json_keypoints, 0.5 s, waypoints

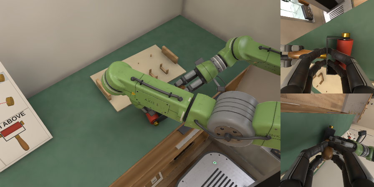R 377 116 87, 29 80 -53, -17 58 79, 0, tips 19 -4 146, 18 7 147, -18 5 145, -18 -5 146. L 404 192 51, -17 -54 -83, 29 77 -56, 0, tips 18 6 146, 18 -7 145, -18 -6 146, -18 6 146. Base. Camera 118 552 712, 44 -41 -80, -67 -74 1
{"right": {"points": [342.7, 19.9, 150.7, 378.8, 110.1, 79.5, 375.3, 121.8, 95.4], "thumb": [19.2, -3.5, 145.9], "index": [18.4, 7.0, 146.7], "middle": [-18.4, 5.5, 144.9], "ring": [-18.4, -5.4, 145.6]}, "left": {"points": [423.9, 256.5, 150.2, 406.9, 199.4, 45.5, 401.1, 184.0, 56.8], "thumb": [18.0, 5.5, 146.1], "index": [18.4, -6.9, 145.4], "middle": [-18.4, -6.5, 146.2], "ring": [-18.4, 5.9, 146.0]}, "base": [0.0, 0.0, 0.000]}

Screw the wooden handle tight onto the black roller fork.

{"right": {"points": [342.9, 18.8, 151.2, 369.2, 113.8, 82.0, 385.0, 116.0, 94.0], "thumb": [18.3, 13.4, 136.8], "index": [18.4, -19.9, 131.7], "middle": [-18.4, -16.0, 133.0], "ring": [-18.4, 17.0, 132.9]}, "left": {"points": [424.5, 257.2, 151.4, 407.8, 200.0, 46.7, 402.1, 184.5, 58.0], "thumb": [17.7, -15.9, 134.5], "index": [18.4, 25.5, 123.0], "middle": [-18.4, 27.5, 122.4], "ring": [-18.4, -26.6, 124.4]}, "base": [-0.5, 0.2, 0.000]}
